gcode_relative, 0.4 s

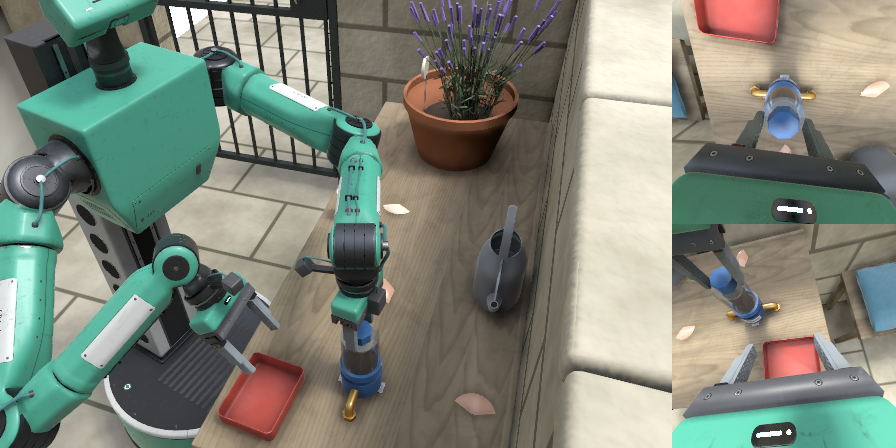R 544 -218 187, 57 12 -81, 21 -98 0, 85. L 667 -91 167, 1 1 -100, -11 99 1, 57. Camera 1003 -616 974, -43 61 -66, 84 54 -5

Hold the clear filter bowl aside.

T2 G91 G1 X0.1 Y0.1 Z-0.4 A0.1 B0.1 C-0.3 S9.5
